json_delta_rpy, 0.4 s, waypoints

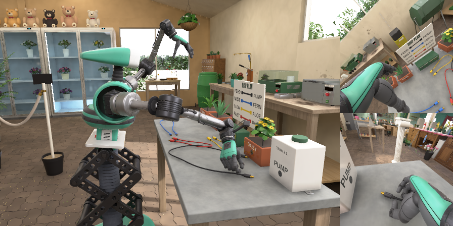R 569 -438 869, 36 -31 -88, -61 -80 3, 13, tips 17 27 107, 17 67 108, 7 44 74, -10 40 66, -21 39 60. L 451 206 1361, 0 0 -100, -100 0 0, 96, tips 15 12 123, 21 -106 124, 4 -106 125, -13 -107 122, -28 -104 102. Base. Camera 148 -1309 1324, 14 97 -21, 99 -14 -2

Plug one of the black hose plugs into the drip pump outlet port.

{"right": {"position": {"x": -2.4, "y": -8.9, "z": -27.4}, "rotation": {"roll": 4.3, "pitch": 3.2, "yaw": 0.6}, "thumb": {"thumb_x": -0.2, "thumb_y": -0.4, "thumb_z": 0.0}, "index": {"index_x": -0.1, "index_y": -0.2, "index_z": 0.0}, "middle": {"middle_x": 0.0, "middle_y": 0.1, "middle_z": 0.2}, "ring": {"ring_x": 0.0, "ring_y": 0.1, "ring_z": 0.0}, "little": {"little_x": 0.3, "little_y": -0.1, "little_z": 0.0}}, "left": {"position": {"x": 0.0, "y": -0.4, "z": 0.2}}, "base": {"forward": 0.1, "left": -0.1, "turn_left": 0.0}}
